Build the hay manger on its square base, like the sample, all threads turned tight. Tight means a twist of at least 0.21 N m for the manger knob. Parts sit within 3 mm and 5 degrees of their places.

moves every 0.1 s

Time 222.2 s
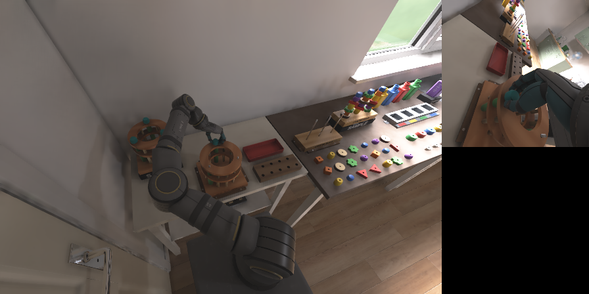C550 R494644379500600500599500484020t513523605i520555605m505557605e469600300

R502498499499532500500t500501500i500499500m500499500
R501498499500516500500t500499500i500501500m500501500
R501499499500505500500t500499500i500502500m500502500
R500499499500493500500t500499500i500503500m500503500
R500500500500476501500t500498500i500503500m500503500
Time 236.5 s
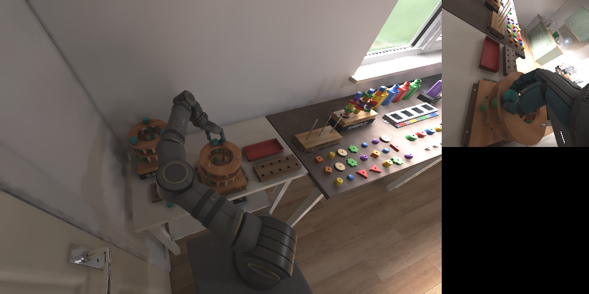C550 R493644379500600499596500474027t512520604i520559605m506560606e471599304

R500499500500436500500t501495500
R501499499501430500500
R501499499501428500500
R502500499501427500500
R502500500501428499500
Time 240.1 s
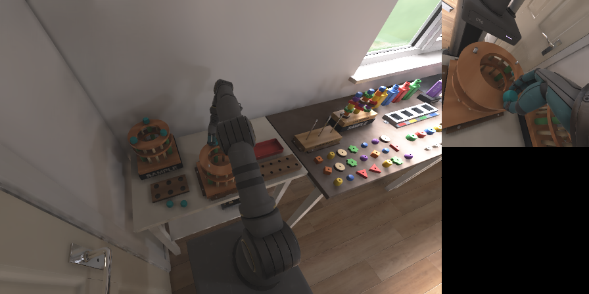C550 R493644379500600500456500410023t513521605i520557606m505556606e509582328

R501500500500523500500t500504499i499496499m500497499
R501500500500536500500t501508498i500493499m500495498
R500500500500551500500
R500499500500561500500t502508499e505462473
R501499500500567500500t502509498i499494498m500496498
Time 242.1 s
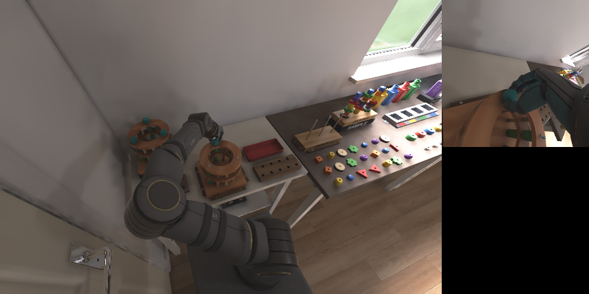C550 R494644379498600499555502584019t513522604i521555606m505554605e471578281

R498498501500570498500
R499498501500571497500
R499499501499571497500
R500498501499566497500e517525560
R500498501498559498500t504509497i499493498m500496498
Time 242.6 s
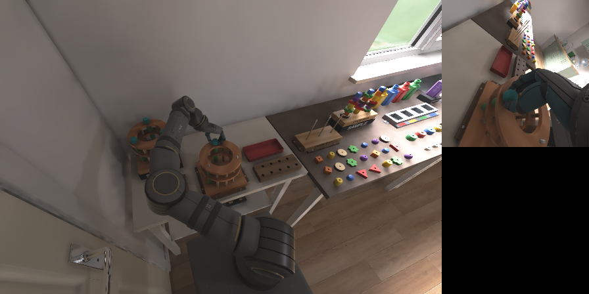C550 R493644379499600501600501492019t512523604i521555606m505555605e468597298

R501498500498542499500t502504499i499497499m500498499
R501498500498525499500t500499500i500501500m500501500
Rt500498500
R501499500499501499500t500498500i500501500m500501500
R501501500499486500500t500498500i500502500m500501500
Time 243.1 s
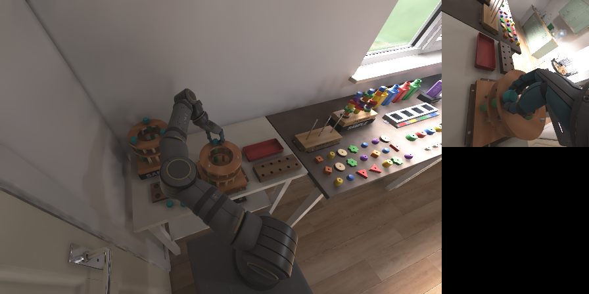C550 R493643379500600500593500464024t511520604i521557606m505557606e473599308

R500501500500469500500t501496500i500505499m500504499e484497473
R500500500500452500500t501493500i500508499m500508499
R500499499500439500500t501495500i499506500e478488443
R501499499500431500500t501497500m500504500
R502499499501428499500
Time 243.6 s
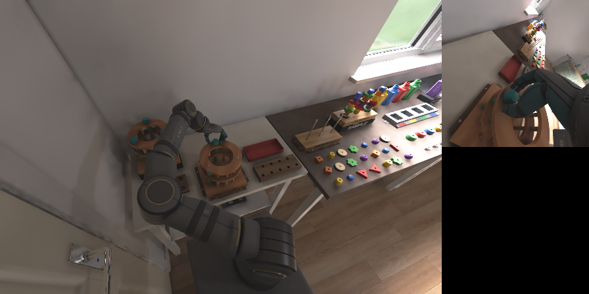C550 R493643379498600499593502537038t512514604i520565605m505565605e467595292

R502500500501427499500
R502500500501427499500
R502501500501429499500
R502502499501431500500
R502502499501435500500
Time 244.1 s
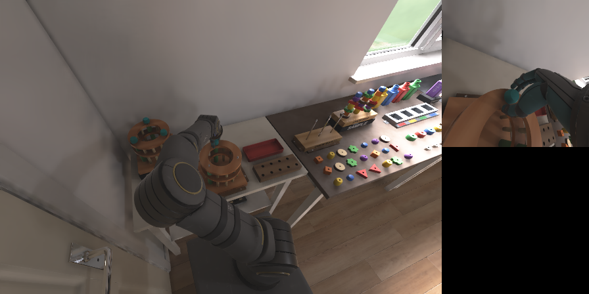C550 R494645379499600497519503598038t512514604i520565606m505565605e480567283

R500498500501440500500e601443531
R499494501502442500500e581469528
R498494503502439501500
R499494504502434502500m501501501
R499495504502429503500
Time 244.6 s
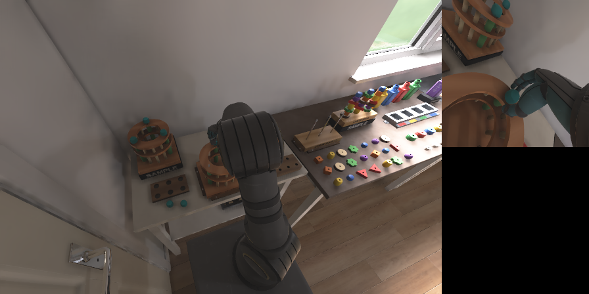C550 R493644379501600498438502578038t512514604i520565606m506565605e511552295

R500497503501427503500
R500498502500426502500
R501500500500426501500m499500500
R502501500499426501500
R502501499499427501500
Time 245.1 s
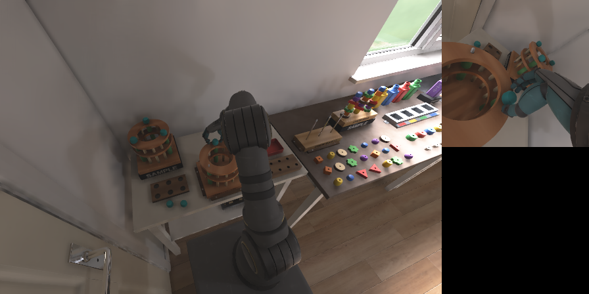C550 R493643379500600500401500486038t513514604i520565606m505565605e512562313

R502501500499427501500e495546542
R502500500499428501500
R501500500499434500500
R501500500500442500500
R501500500500461500500
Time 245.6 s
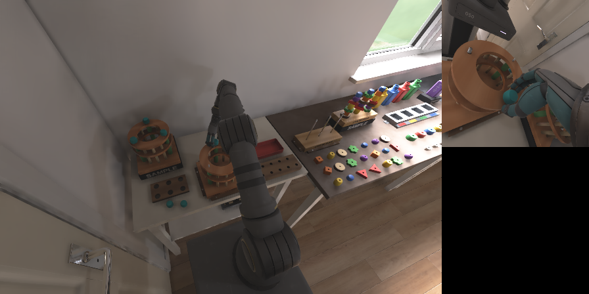C550 R493644379500600500447500415038t513514604i520565606m505565605e510580327

R500499499500479500500
R500499500500492500500
hold
hold
hold
R501500500500502500500t500505500i500495500m500495500
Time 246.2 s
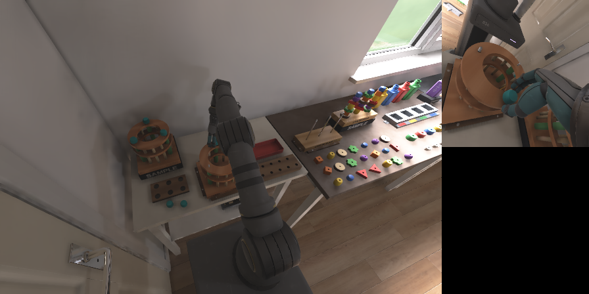C550 R493644379500600500464500407038t513514604i520565606m505565605e509583329

R501501500500503500500
R501500500500504500500i500494500m500495500
R501500500500504500500t500504500i500494500m500495500
R501500500500504500500i500494500m500495500
R500500500500504500500t500504500i500494500m500495500
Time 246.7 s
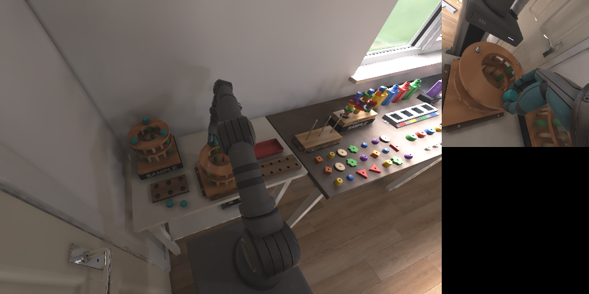C550 R493644379500600500459500409024t513520604i520556606m505557606e509583329

R500500500500507500500t500504500i500499500m500495500
R500500500500511500500t500502499i500497499m500499499
R501500500500523500500t501507498i499495498m500497498
R501500500500534500500t501512497i499493498m500495497e504480489
R501499500500536500500
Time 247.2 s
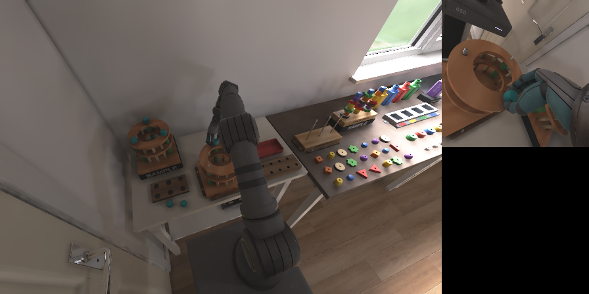C550 R493644379500600500436500423020t512522604i520554605m505555605e510578327

R500499500500532500500m500494498
R500499501500527500500
R500499501500525500500t502511497
R501499501500524500500
R501499500500526500500
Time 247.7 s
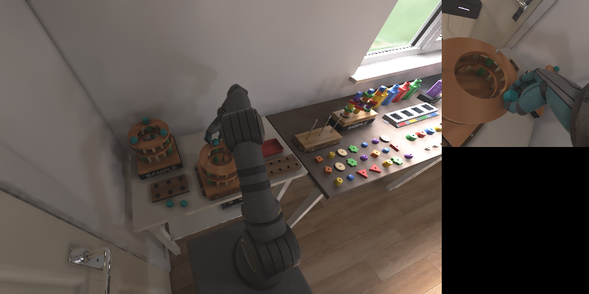C550 R493644379500600499412500453020t512522604i520554605m505555605e512571322

R500499500500538500500
R500499500500552500500
R500499500500563500500e500465460
R501499500500569500500
R501499500500570500500
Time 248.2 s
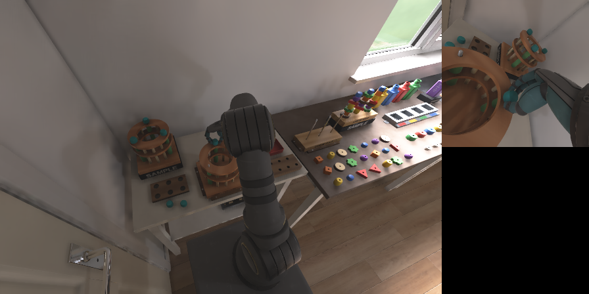C550 R493644379500600500404500528020t512521604i520554605m505555605e512559309

R501499500500570500500
R501499500500568500500
R502500500500565499500
R502500500500561499500e476495470
R501501500500557499500t503511498i499493498
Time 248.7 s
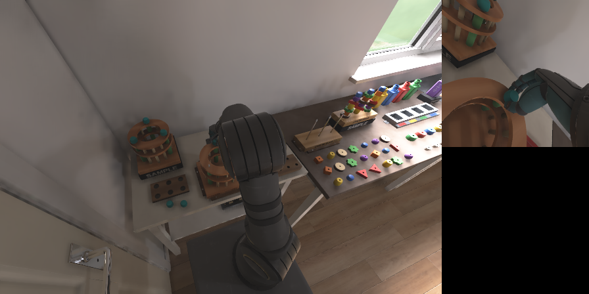C550 R493644379500600498466502594020t512522604i520555605m505556605e511552294

R500501500501554499500
R500500501501556499500
R500498501501559498500
R499497501501564498500
R499497501501567497500
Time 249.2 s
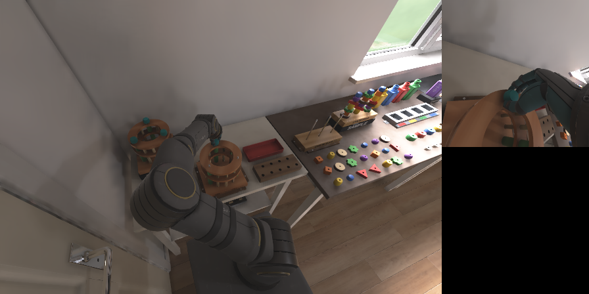C550 R494644379498600498546503589020t513522604i521554605m505555605e478569282

R499498501501570497500e453587512
R499498500500571497500
R500499500500572498500
R501499500499571498500
R501499500499566498500e517526557
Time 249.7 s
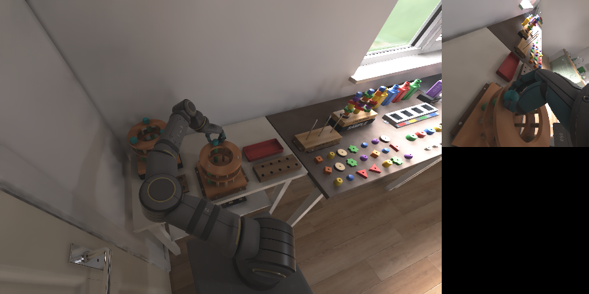C550 R493644379499600500599501510020t513523604i521554605m505556605e467596293

R501499500499558498500t502508498i498494499m500494498
R501499499499542499500t501503499i499498499m500497499
R501499499499525499500t500499500i500500499m500501500
Rt500499500i500501500
R500499500499501500500t500499500i500502500m500502500
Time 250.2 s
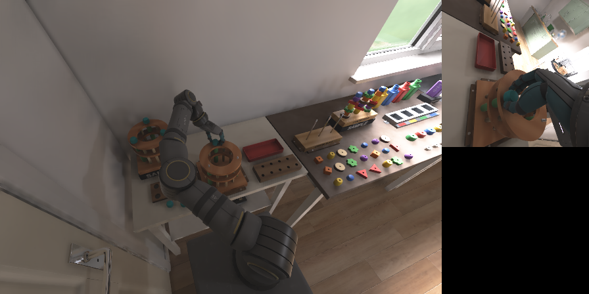C550 R493644379500600500593500464023t513521604i521556605m505558606e473600308

R500499500500486501500t500498500i500502500m500502500
R501499500500470501500t500496500i500504500m500504500
R501499500500452501500t500493500i500508500m500506500
R501499500500439500500e479486445
R501499500500431500500
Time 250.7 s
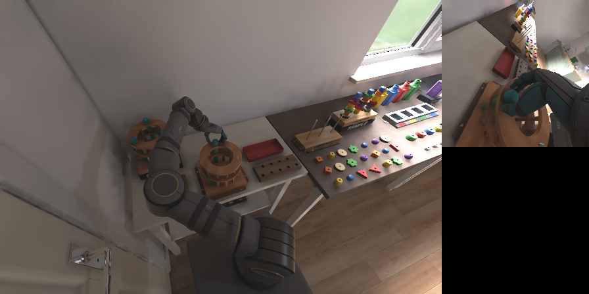C550 R493644379498600499599502517037t513515604i521564605m505564606e468597297

R501499500501428499500t500499500i499501500
R501499499501427499500
R502500499501427499500
R502501499501429500500
R503503499501431500500
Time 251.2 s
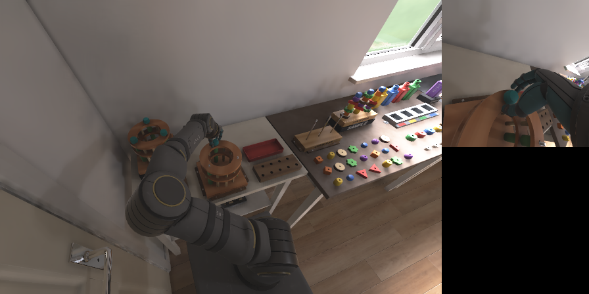C550 R493644379499600498546502589038t513514604i520565605m505565606e474574281

R502502500501435500500
R500498501502440500500e600444531
R498495501502442501500
R498495502502439501500
R499494503502434502500m501503501
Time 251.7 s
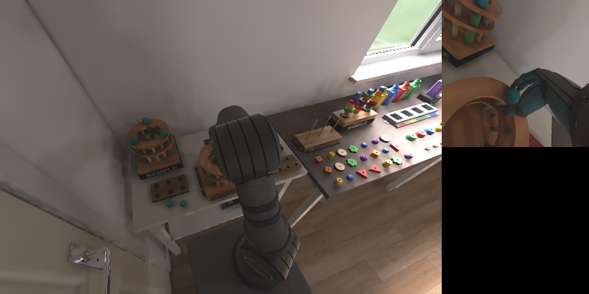C550 R493645378501600498454503589037t513514604i520565605m505564605e509552293

R499495504502429502500
R500497503501427502500
R500499502500426502500e498529549
R502500501499426502500
R502501500499426501500m500499500
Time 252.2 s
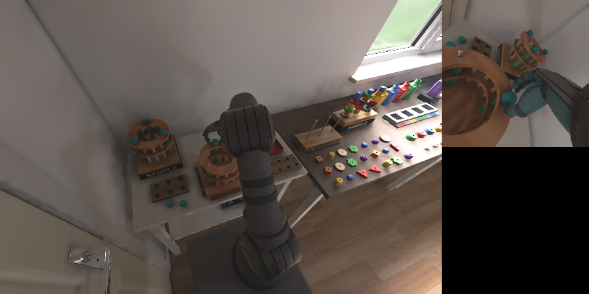C550 R493643379501600500401501517038t513514604i520565605m506565605e512559309

R502501500499427501500
R502501500499427501500
R502500500499428501500e493547536
R502500500499434500500
R500500499500443500500
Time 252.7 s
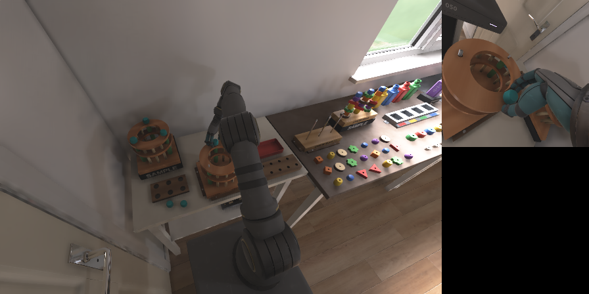C550 R493644379500600500441500419038t513514604i520565605m506564605e511577326

R500500499500461500500
R500499499500479500500
R501499500500492500500
hold
hold
hold
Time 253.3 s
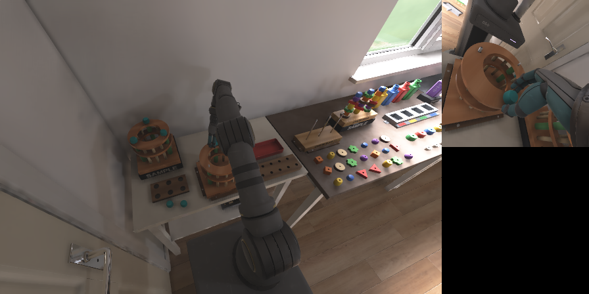C550 R493644379500600500464500407038t513514604i520565605m506564605e509583329

R500500501500501500500t500505500i500495500m500495500
R500500501500502500500
R500500501500503500500i500495500m500494500
R500500500500504500500t500504500i500495500m500494500
R500500500500505500500t500504500i500495500m500494500
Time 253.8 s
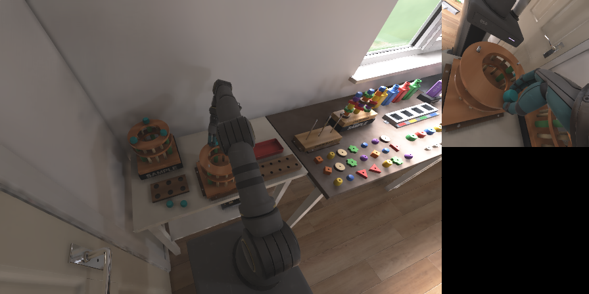C550 R493644379500600499461500408025t513520604i520558606m506557606e509583329

R500500500500505500500t500504500i500494500m500499500
R500500501500507500500t500504500i500499500
R501500501500511500500t500502499i500497499m499496498
R501500501500523500500t501507498i499495498m499493497
R500500500500536500500t501511497i499492498m499491497
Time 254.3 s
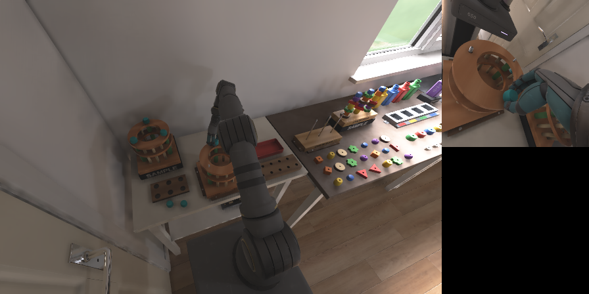C550 R493644379500600500445500416021t512522604i520556605m505555605e510581328

R501499500500551500500m500493498e505468480
R501499500500561500500
R501499500500568500500t502509498i499494498m500496499
R501499500500570500500t503510498
R501499500500571500500t503511497
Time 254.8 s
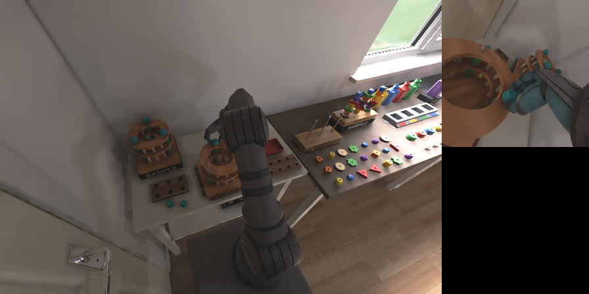C550 R493644379500600500401500489020t511522604i520555605m505553605e512566317

R501499500500571500500
R501499499500571500500e499468453
R500499499500570500500
R500499499500567500500
R500500499499565500500
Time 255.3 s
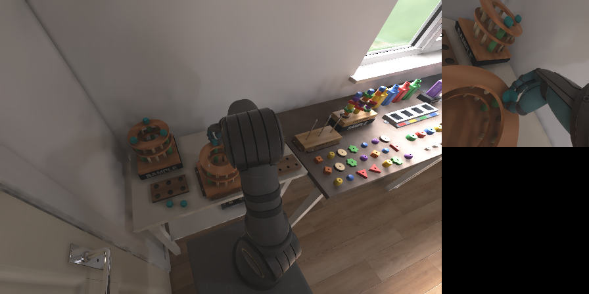C550 R493644379500600499436501577019t511522604i520555605m505554605e512553299

R500501499500561500500
R499501499500557499500
R499501500501554499500t504510498i498492499e425525469
R498500501501555498500
R497497502502559498500
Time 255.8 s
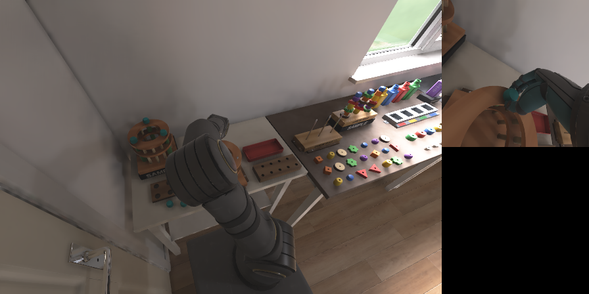C550 R494645379498600497512503599019t512523604i520556606m505554605e493557287

R497496502502563498500
R497496502501567498500
R497497502500569498500
R498498501500571497500
R498499501499571497500t506512497i499494498
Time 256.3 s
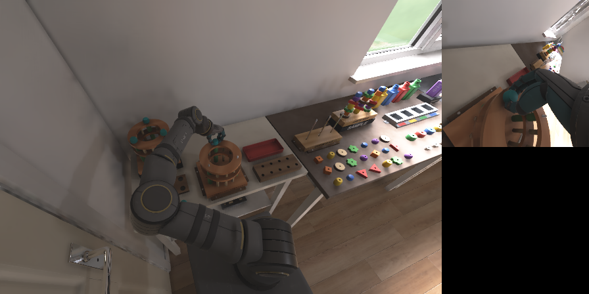C550 R493644379497600499583503556019t511522604i519555606m505554605e467589285

R499499501499571497500e508537556
R499499501499566498500
R500499501499559498500t505509498
R501499500498542498500t502504499i500497499m500498499
R501499500498525499500t500499500i500501500m500501500
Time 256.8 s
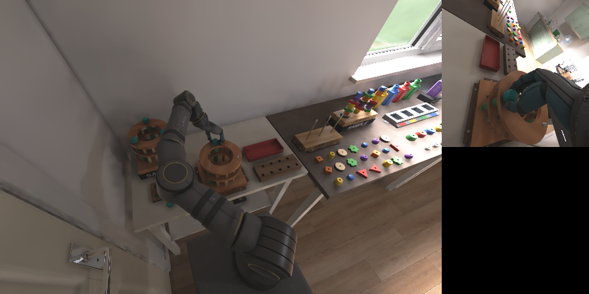C550 R493644379499600500595501469021t511523604i520557606m505556606e472599305

hold
R500499500499501499500t500498500i500502500m500501500
R500500500499486499500t501498500i500502500
R500500500500470500500t501495500i500505500m500504499e484498473
R501500500500452500500t501493500i500507500m500508499
